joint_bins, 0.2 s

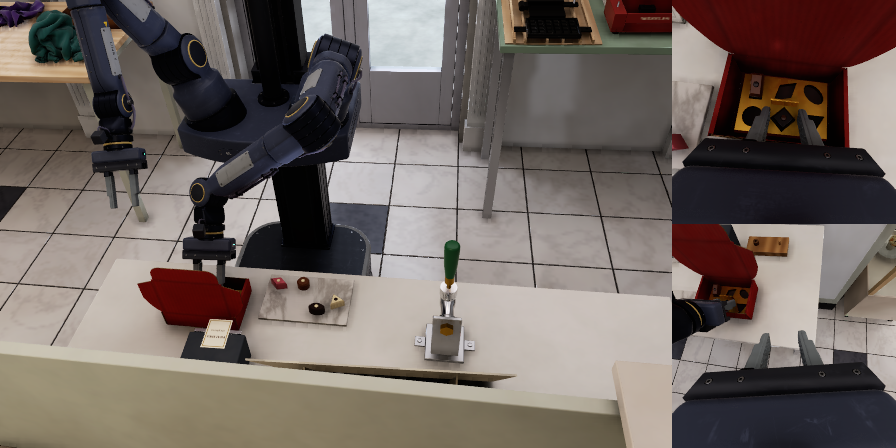R joints 5 19 -11 136 162 15 -14, 437 -243 942, 63 14 -77, 21 -98 -1, 40. L joints -1 81 34 94 51 -63 114, 556 -33 792, 64 3 -76, 4 -100 0, 39. Torso joints 548. Base. Camera 1373 472 1835, -70 -17 -69, -16 98 -7

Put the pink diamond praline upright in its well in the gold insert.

128 128 128 128 128 128 128 92 128 123 130 133 132 126 127 113 128 128 128 128
